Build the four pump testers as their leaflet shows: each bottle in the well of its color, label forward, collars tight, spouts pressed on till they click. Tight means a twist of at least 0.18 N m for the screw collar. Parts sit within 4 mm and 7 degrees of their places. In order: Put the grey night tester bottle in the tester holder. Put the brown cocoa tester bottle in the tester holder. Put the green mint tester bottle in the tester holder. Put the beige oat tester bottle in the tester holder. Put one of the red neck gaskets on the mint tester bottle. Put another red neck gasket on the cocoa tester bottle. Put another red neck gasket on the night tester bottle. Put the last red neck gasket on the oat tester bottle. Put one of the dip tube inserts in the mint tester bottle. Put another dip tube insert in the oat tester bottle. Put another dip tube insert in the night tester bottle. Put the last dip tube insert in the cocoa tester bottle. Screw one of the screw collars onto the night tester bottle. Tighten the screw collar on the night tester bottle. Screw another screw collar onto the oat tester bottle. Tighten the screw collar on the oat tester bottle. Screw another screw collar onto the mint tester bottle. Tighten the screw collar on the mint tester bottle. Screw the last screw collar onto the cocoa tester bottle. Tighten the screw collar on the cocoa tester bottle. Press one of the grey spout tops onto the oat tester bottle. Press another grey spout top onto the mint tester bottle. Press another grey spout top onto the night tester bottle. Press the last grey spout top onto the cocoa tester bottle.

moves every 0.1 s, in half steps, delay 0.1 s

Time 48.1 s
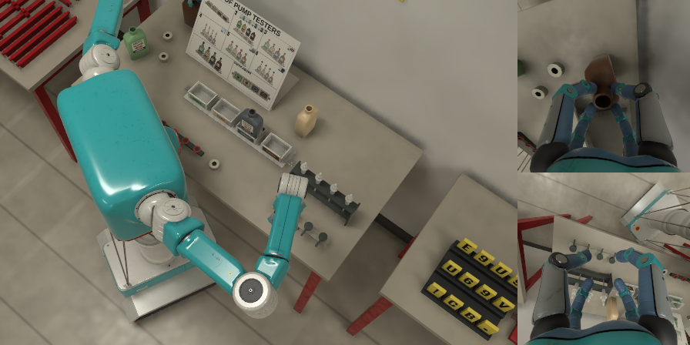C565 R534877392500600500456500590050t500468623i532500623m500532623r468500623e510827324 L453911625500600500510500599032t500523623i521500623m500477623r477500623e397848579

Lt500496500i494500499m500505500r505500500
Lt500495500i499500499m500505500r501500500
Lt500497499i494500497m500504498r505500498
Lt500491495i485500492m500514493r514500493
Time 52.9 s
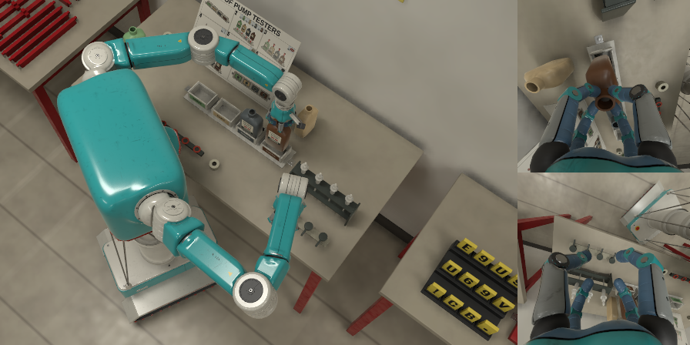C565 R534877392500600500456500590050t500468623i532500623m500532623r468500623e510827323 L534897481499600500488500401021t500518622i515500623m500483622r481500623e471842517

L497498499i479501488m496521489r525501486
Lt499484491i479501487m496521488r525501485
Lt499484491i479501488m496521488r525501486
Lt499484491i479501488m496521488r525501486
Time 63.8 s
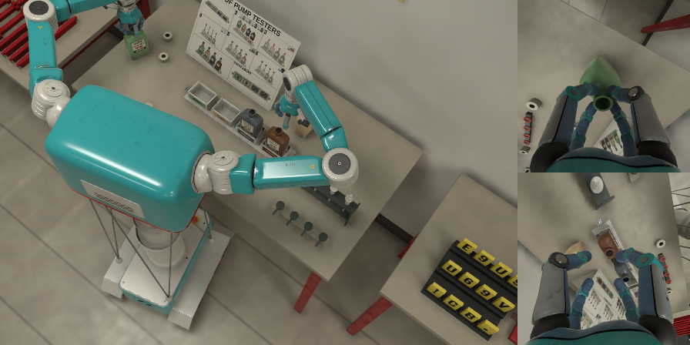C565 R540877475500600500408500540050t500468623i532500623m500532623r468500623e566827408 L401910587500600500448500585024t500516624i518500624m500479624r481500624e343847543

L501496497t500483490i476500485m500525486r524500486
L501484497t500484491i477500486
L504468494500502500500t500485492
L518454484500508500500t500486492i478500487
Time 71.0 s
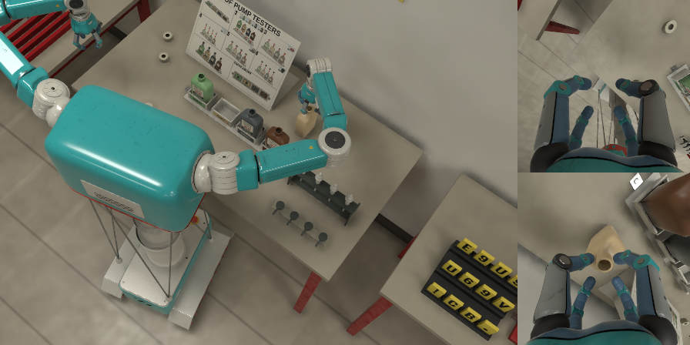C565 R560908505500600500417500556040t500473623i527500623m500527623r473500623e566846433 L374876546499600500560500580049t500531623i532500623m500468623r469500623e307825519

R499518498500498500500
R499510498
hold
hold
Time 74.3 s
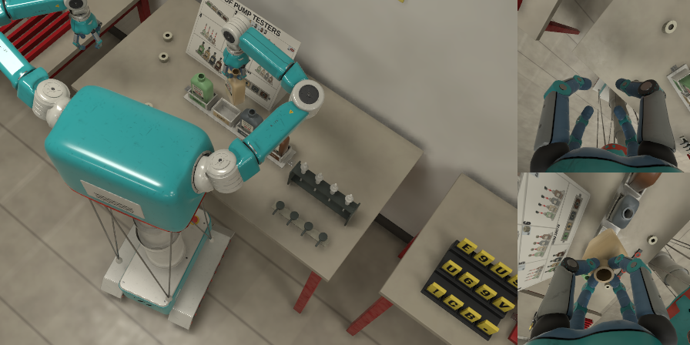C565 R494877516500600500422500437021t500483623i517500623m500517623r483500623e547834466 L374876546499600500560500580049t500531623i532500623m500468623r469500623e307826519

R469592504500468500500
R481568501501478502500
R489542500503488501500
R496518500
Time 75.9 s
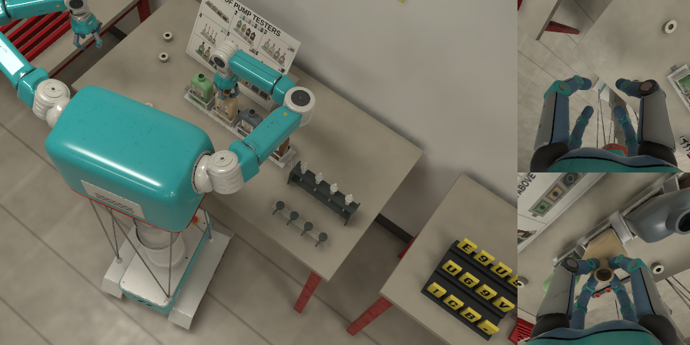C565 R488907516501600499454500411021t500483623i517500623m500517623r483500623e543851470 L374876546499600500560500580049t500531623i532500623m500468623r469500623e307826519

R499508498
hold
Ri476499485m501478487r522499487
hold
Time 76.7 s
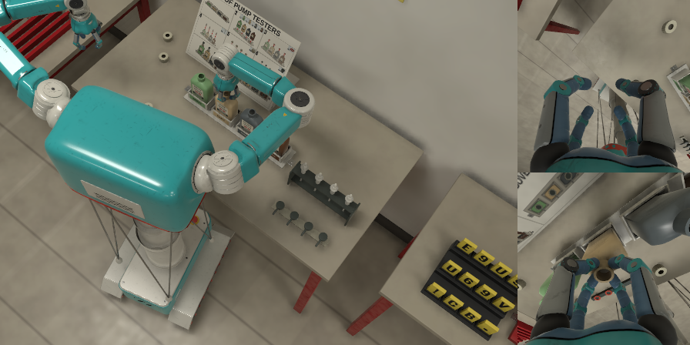C565 R488910517501600499454500411022t500482623i518500623m500518623r482500623e543853470 L374876546499600500560500580049t500531623i532500623m500468623r469500623e307826519

Rt500497500i503500500m500503500r497500500
Rt500496500i504500500m500503500r497500500
Rt500488500i512500500m500512500r488500500
hold
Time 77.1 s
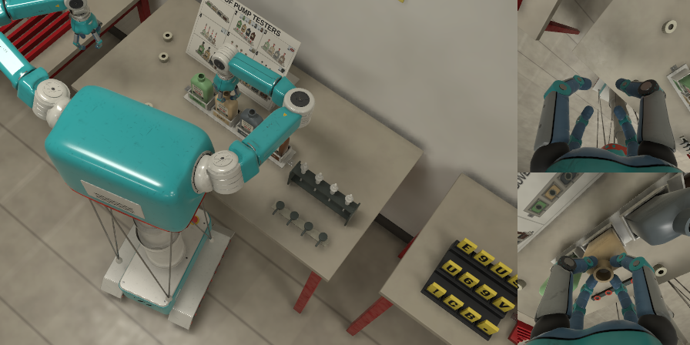C565 R488910517501600499454500411030t500478623i522500623m500521623r479500623e543853470 L374876546499600500560500580049t500531623i532500623m500468623r469500623e307826519

hold
hold
R499496498
R499482498
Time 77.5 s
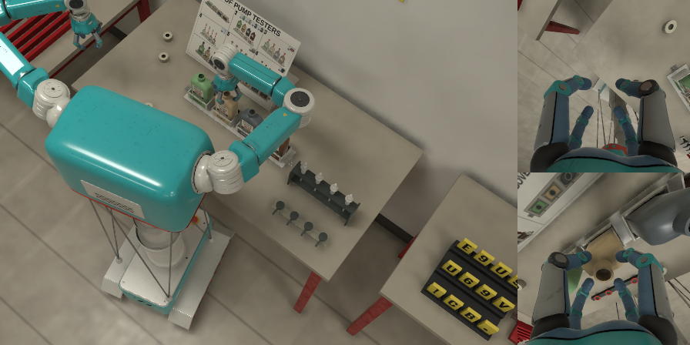C565 R488909517501600499454500411050t500468623i532500623m500532623r469500623e543853470 L374876546499600500560500580049t500531623i532500623m500468623r469500623e307826519

R499468498
R499462498
R499466498
R499478498
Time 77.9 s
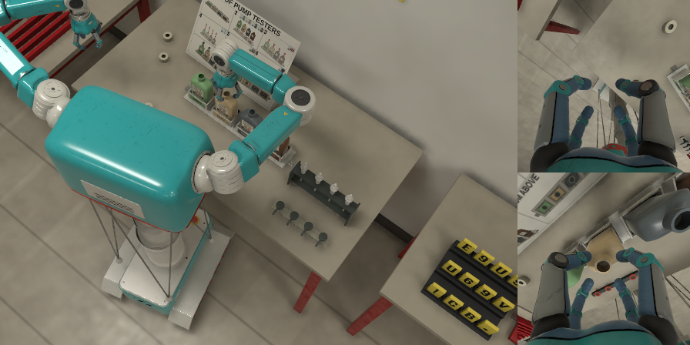C565 R488903517501600500454500411050t500468623i532500623m500532623r468500623e543849470 L374876546499600500560500580049t500531623i532500623m500468623r469500623e307826519

hold
hold
hold
Rt500498501i503500501m500502501r496500501
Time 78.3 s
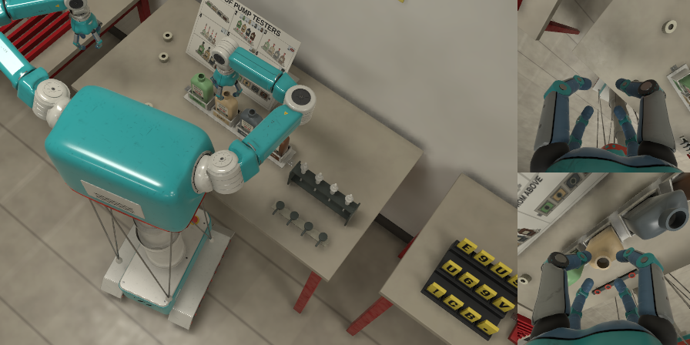C565 R488902516501600499454500411050t500468623i532500623m500532623r468500623e543849470 L374876546499600500560500580049t500531623i532500623m500468623r469500623e307826519

Rt500488503i514500502m500512503r486500502
Rt500473503i542500498m500526503r463500501
Rt500468501i554500490m500535500r446500489
Rt500472498i545500487m500531497r450500484
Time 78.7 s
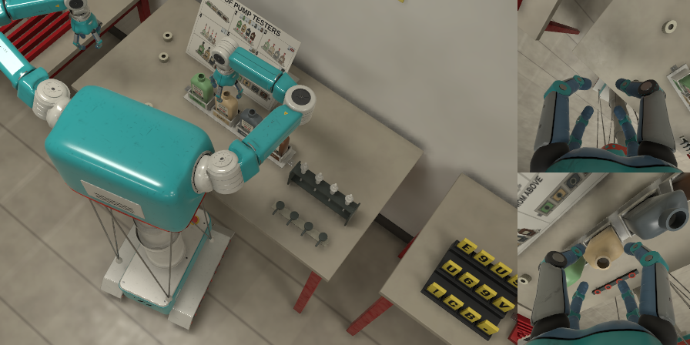C565 R488902516501600499454500411095t500445627i566500625m500554627r437500625e543849470 L374876546499600500560500580049t500531623i532500623m500468623r469500623e307826519

Ri526500488r468500484
Rt500490497i511500493
Ri509500493r495500495
Rt500498499
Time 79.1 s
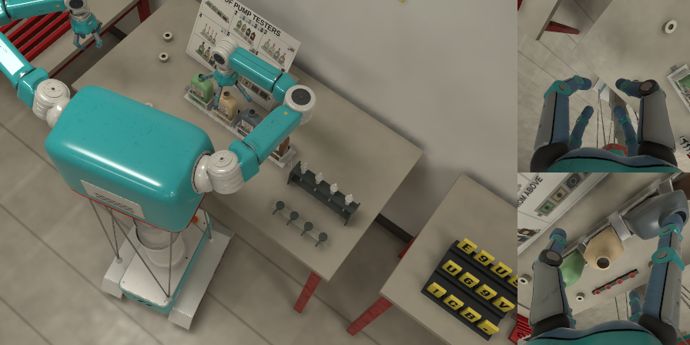C565 R488902516501600499454500411126t500428624i592500613m500572624r407500612e543849470 L374876546499600500560500580049t500531623i532500623m500468623r469500623e307826519

R497496499t500509500m500492500
R492492497t500513500m500488500
R483490496t500512500
R474490493500498500500t500509499m500490499
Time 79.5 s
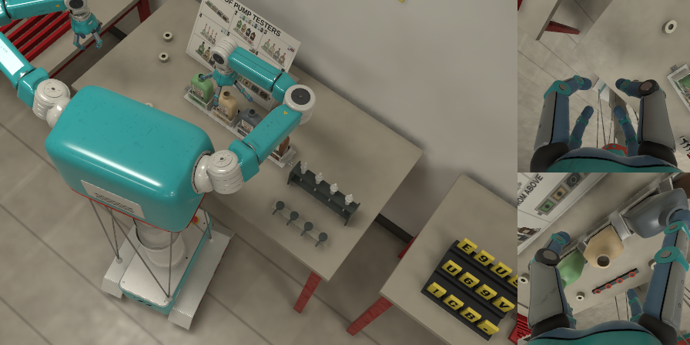C565 R486901516501600499454500411110t500439623i596500609m500562624r408500612e542848471 L374876546499600500560500580049t500531623i532500623m500468623r469500623e307826519

R462494491t500506500m500490500
R454498488500496500500t500505500m500489500
R447504486t500505500m500489500
R441510487500496500500t500506500m500489499
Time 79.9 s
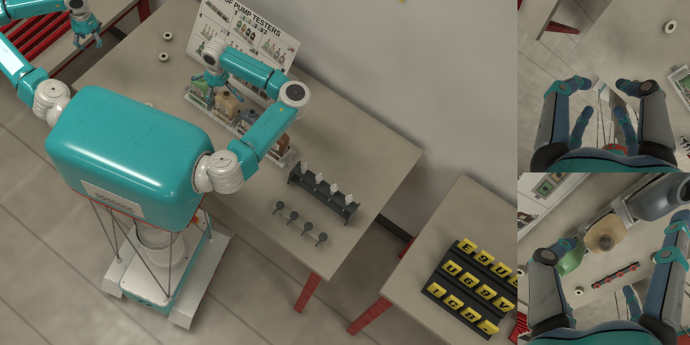C565 R477901514501600499456500410091t500446623i596500609m500550623r408500612e537849475 L374876546499600500560500580049t500531623i532500623m500468623r469500623e307826519

R439518487500496500500t500507500m500489496
R444526488500496500500t500508500m500488492
R448530488500496500500t500508500m500487489
R448534488501494502500t500508497m500488491
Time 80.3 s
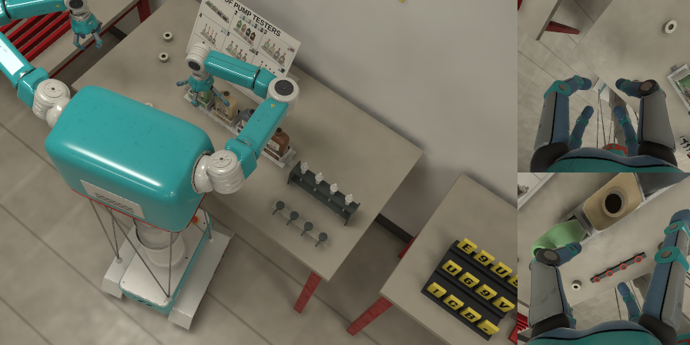C565 R465907512501600499458500409067t500455623i596500609m500535616r408500612e529853480 L374876546499600500560500580049t500531623i532500623m500468623r469500623e307826519

R448536488501494502500t500508495m500490495
R448538488502494499500t500510492m500496498e461518515
R451538489502496499500t500512490m500496499
R450538487500496500500t500511493
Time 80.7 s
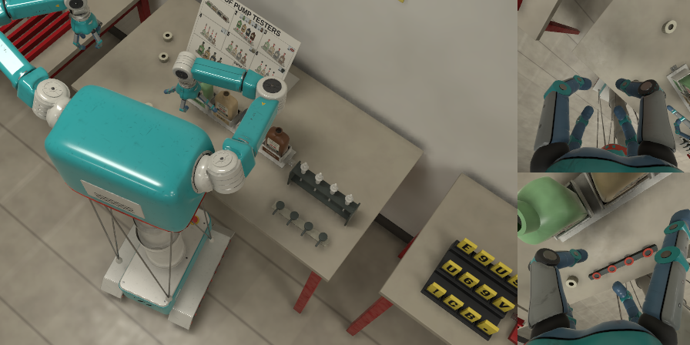C565 R454915510501600500462500407047t500467615i596500609m500527611r408500612e520857483 L374876546499600500560500580049t500531623i532500623m500468623r469500623e307825519

R450538487500494500500t500508496m500499500
R451536489t500498503i499500500m500495498r497500497
R451538489501496502500t500493503i500500499m500499500r496500496
R450538487501494502500t500499499i500500499
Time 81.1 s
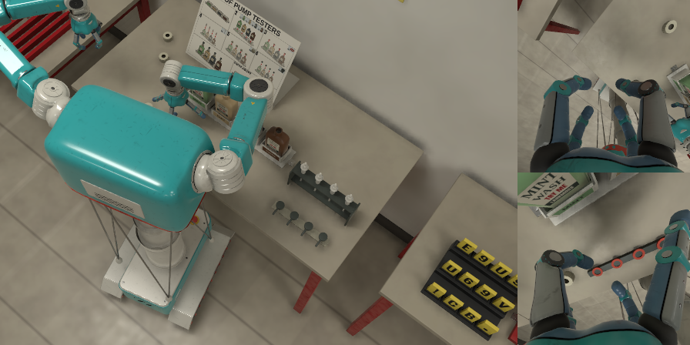C565 R443924508500600500466500406040t500470614i595500609m500524610r408500612e511863485 L374876546499600500560500580049t500531623i532500623m500468623r469500623e307825519

R453538489t500503497i501500499
R455536490500496500500t500505497m500501501
R462532491
R469526493500498500500t500503499r498500498
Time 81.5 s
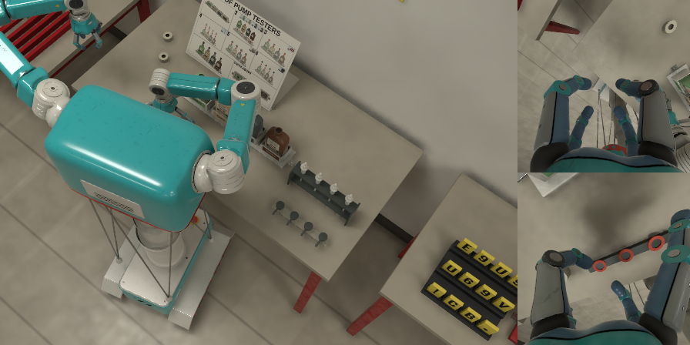C565 R434932506501600500469500405038t500473611i596500608m500525611r408500612e502868486 L374876546499600500560500580049t500531623i532500623m500468623r469500623e307825519

R478522494t500502500
R485516495
R490510497r498500498
hold
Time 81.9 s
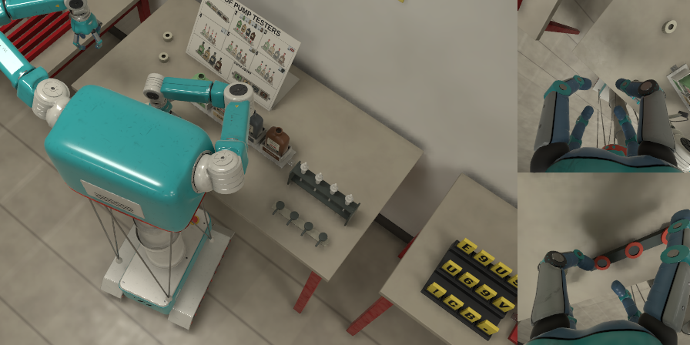C565 R430937505501600500469500405037t500475611i596500608m500525611r409500613e498870486 L374876546499600500560500580049t500531623i532500623m500468623r469500623e307825519

R499500498
hold
hold
hold
R498516501501498502500
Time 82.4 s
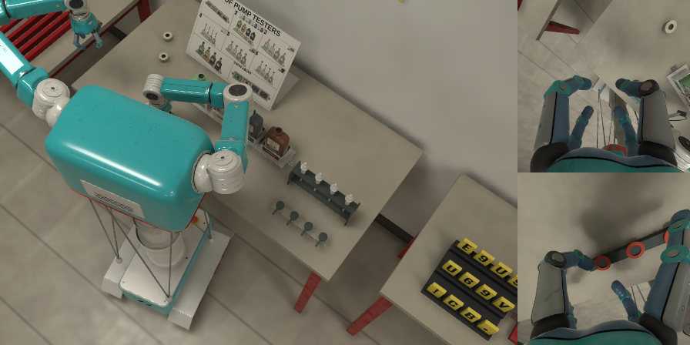C565 R430937505500600500469500405037t500475611i596500608m500525611r410500614e498870486 L374876546499600500560500580049t500531623i532500623m500468623r469500623e307825519

R496532501
R498534501
R500524500
R499512498
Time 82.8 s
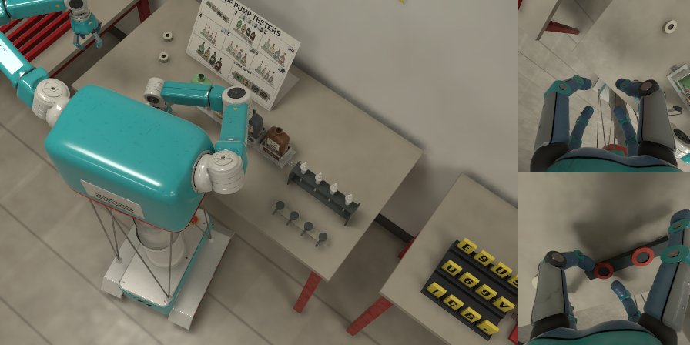C565 R430944505500600500470500405037t500475611i596500608m500525611r410500614e497874484 L374876546499600500560500580049t500531623i532500623m500468623r469500623e307825519

hold
hold
Rt500504500m500495500r494500495
Rt500505500
Rm500495500r494500495
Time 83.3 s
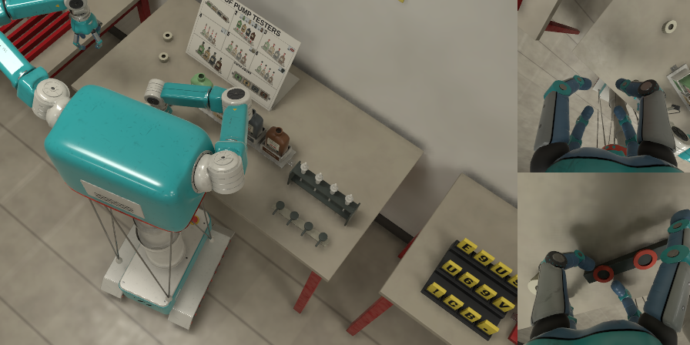C565 R429944505500600500470500405033t500477611i596500608m500523612r409500613e497874484 L374876546499600500560500580049t500531623i532500623m500468623r469500623e307825519

Rt500504500m500494500
Rt500503500m500495500
Rt500503500m500494500
Rt500504500m500494500
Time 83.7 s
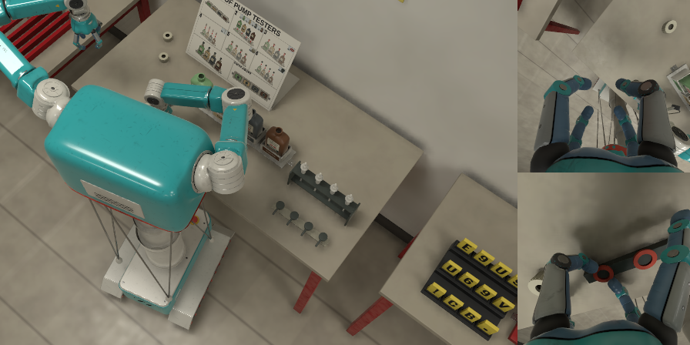C565 R429944505500600500470500405022t500481612i596500608m500517612r404500609e497874484 L374876546499600500560500580049t500531623i532500623m500468623r469500623e307825519

Rt500500499m500497498
Rt500502497i498500502m500494495r502500502
Ri496500503r505500504
Rt500505498i495500504m500494497r507500506
R500486500i495500504
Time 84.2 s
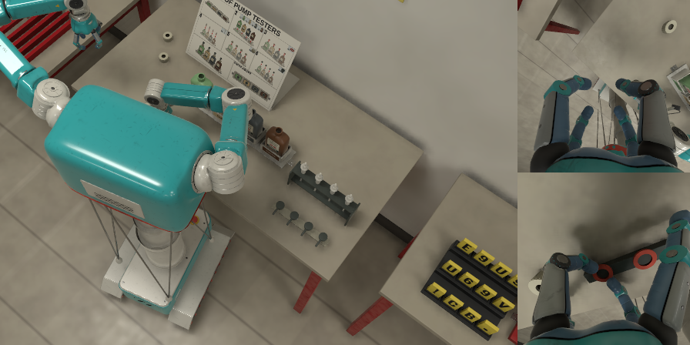C565 R429944505500600500470500405021t500481611i595500609m500515611r405500610e497874484 L374876546499600500560500580049t500531623i532500623m500468623r469500623e307825519

R503470501i495500504r505500504
R512448508i495500504
R522428517t500504497i494500504
R538412530i494500504
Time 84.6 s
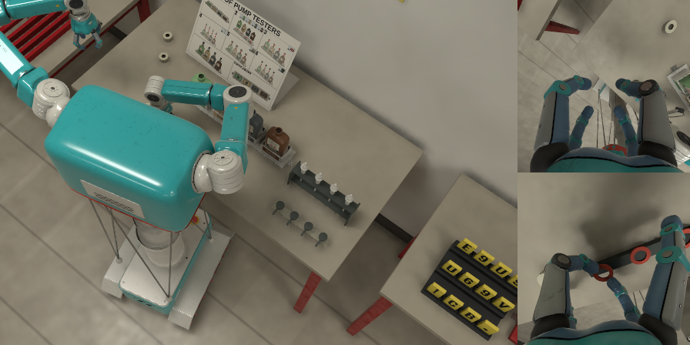C565 R431938506500600500470500405020t500482612i589500614m500516612r412500615e499871485 L374876546499600500560500580049t500531623i532500623m500468623r469500623e307825519

R550404539i494500503
R557402546
R560404549i496500503
R564408552
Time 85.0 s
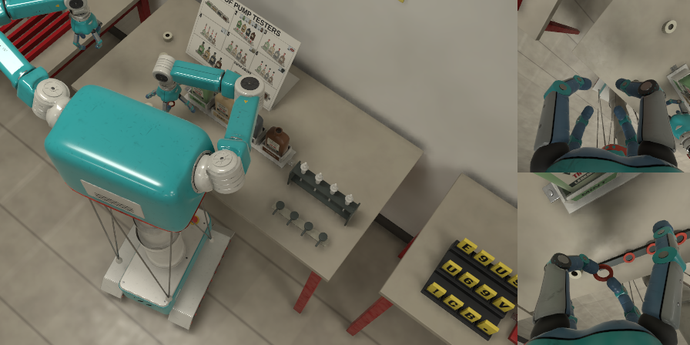C565 R440919514500600500470500405020t500482611i582500618m500516612r413500616e508860487 L374876546499600500560500580049t500531623i532500623m500468623r469500623e307825519

R568414553
R572434558
R574456561
R560480549
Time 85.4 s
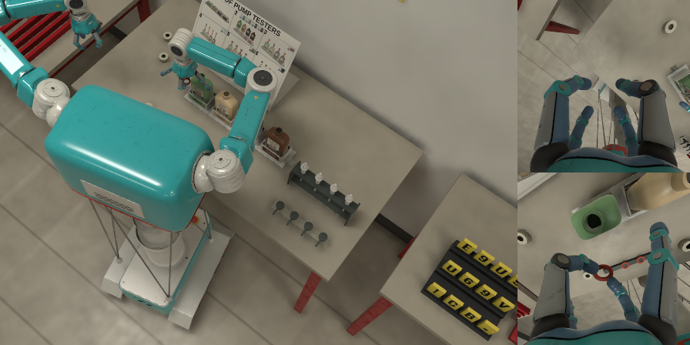C565 R457901528499600500470500405020t500482611i580500620m500516612r413500616e517849486 L374876546499600500560500580049t500531623i532500623m500468623r469500623e307825519

R544494534502500499500
R522500517
R506500504
hold
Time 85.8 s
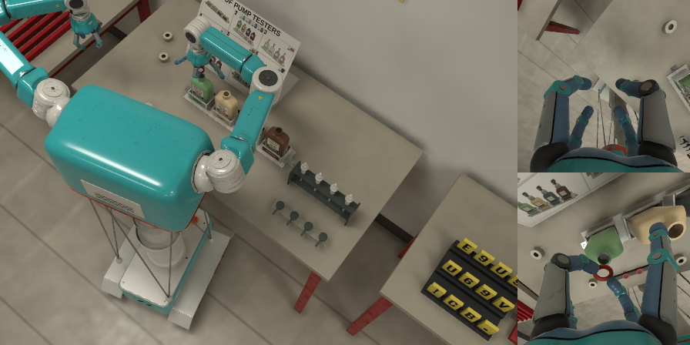C565 R465900535500600500470500405020t500482611i580500620m500516612r413500616e519848485 L374876546499600500560500580049t500531623i532500623m500468623r469500623e307825519

hold
hold
R499518498
R499538498e498514501
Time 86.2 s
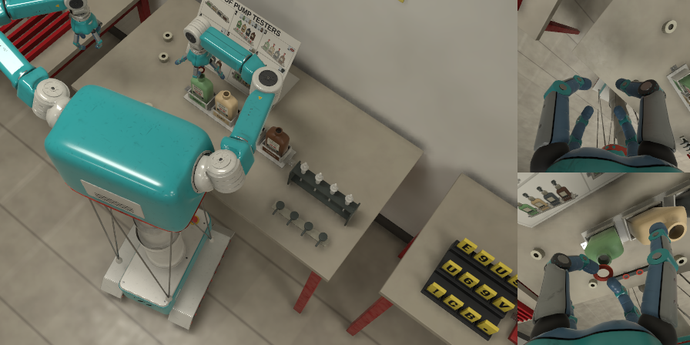C565 R465901534500600500470500405020t500482611i580500620m500516612r413500616e519849485 L374876546499600500560500580049t500531623i532500623m500468623r469500623e307825519

R499540498
R499528498
R499514498
hold
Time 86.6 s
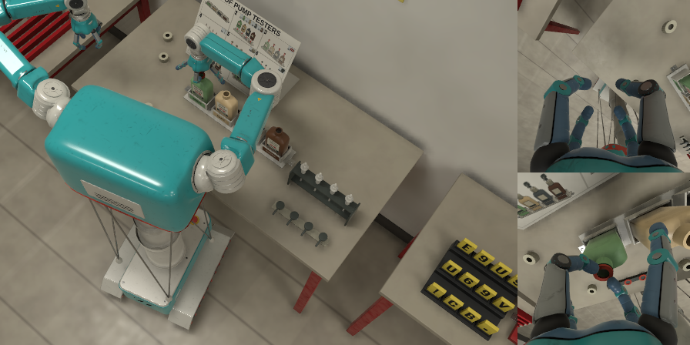C565 R465908534500600500470500405020t500482611i580500620m500516612r413500616e518852485 L374876546499600500560500580049t500531623i532500623m500468623r469500623e307826519

hold
R501498497
Rt500503499m500495497
Rt500501499m500498499
Rt500499500m500501500
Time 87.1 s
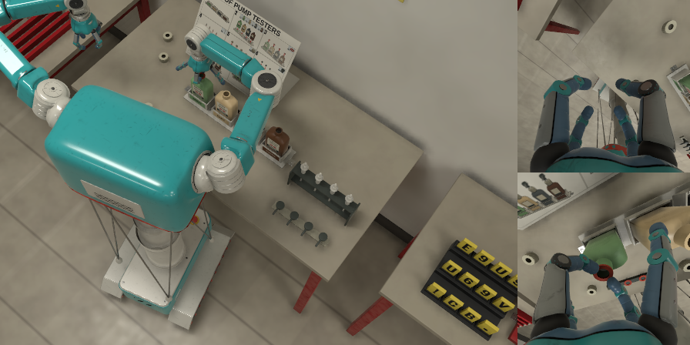C565 R465908534500600500470500405020t500482611i580500620m500516612r413500616e519852485 L374876546499600500560500580049t500531623i532500623m500468623r469500623e307826519

Rt500498500m500503500
Rt500496500m500504500
Rt500495500i501500499m500506500r499500500
Rt500495500i508500495m500508500r495500496
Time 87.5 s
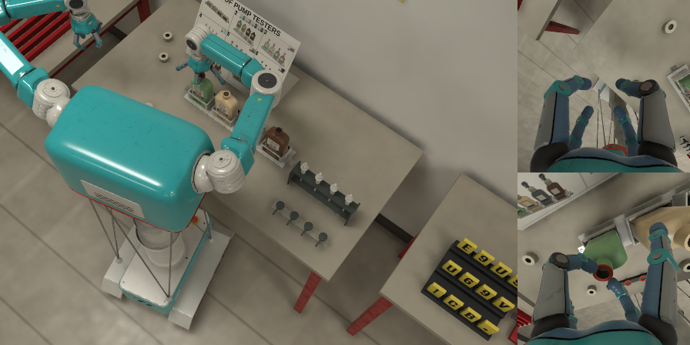C565 R465908534500600500470500405026t500479611i580500620m500518612r413500616e519852485 L374876546499600500560500580049t500531623i532500623m500468623r469500623e307826519

Ri511500493r493500495
Ri511500493
Ri509500493r494500495
Ri506500495r496500496
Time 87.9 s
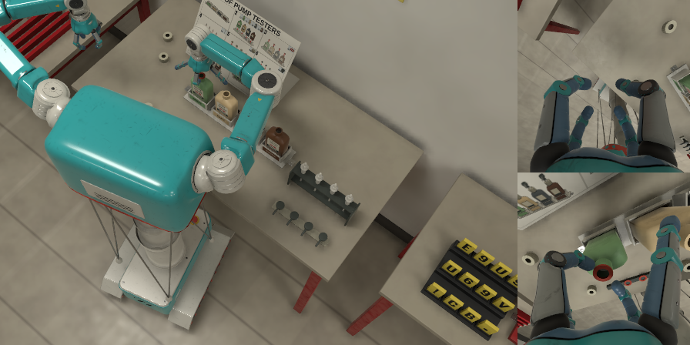C565 R465908534500600500470500405036t500475611i591500613m500525612r407500612e519852485 L374876546499600500560500580049t500531623i532500623m500468623r469500623e307826519

hold
Ri503500497
R499492498i503500497
R499486498i503500497
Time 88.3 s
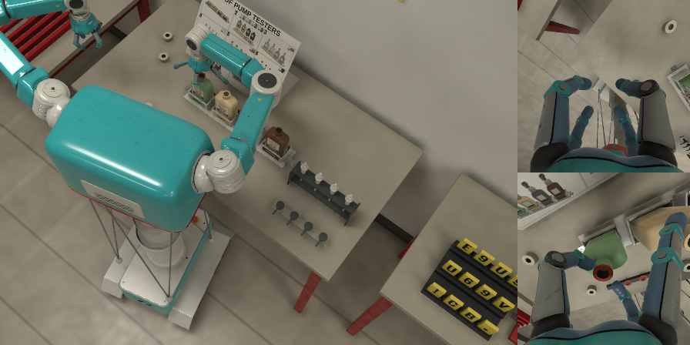C565 R465908534500600500470500405037t500475611i593500611m500525612r405500609e519852485 L374876546499600500560500580049t500531623i532500623m500468623r469500623e307826519

R498472494i502500498
R498460484
R497462454
R496478424i502500498
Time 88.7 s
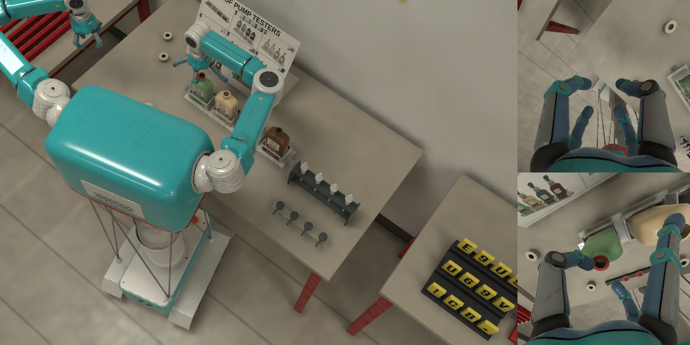C565 R465902532500600500470500405037t500475611i592500612m500525612r404500609e520849485 L374876546499600500560500580049t500531623i532500623m500468623r469500623e307826519

R494510403i504500496
R493540395
R495562399
R496576403
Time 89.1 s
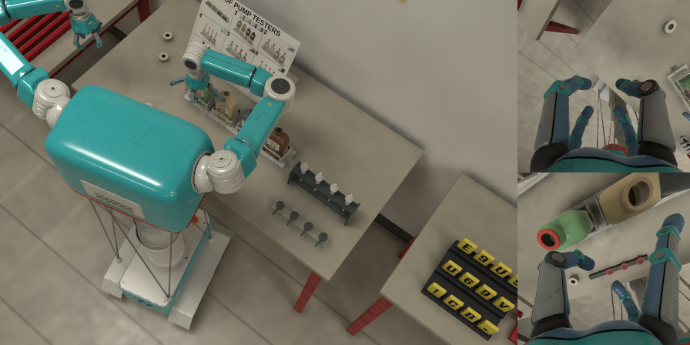C565 R464909509500600501470501405037t500475611i592500612m500525612r404500609e530854479 L374876546499600500560500580049t500531623i532500623m500468623r469500623e307826519

R495582405
R494580408
R493578410497500499500
R494574419
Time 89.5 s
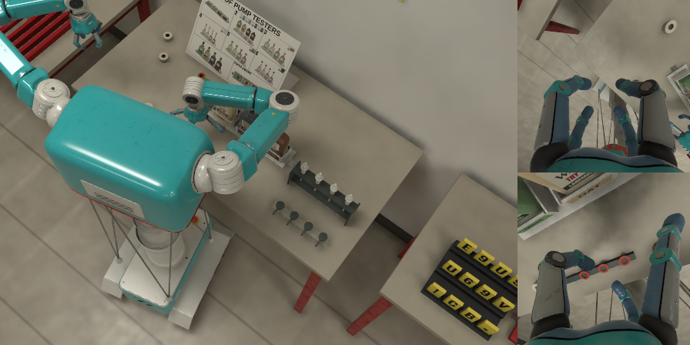C565 R463925491500600501470501405037t500475611i592500612m500525612r404500609e533863475 L374876546499600500560500580049t500531623i532500623m500468623r469500623e307826519

R495560439
R497544460
R498522479
R501506491
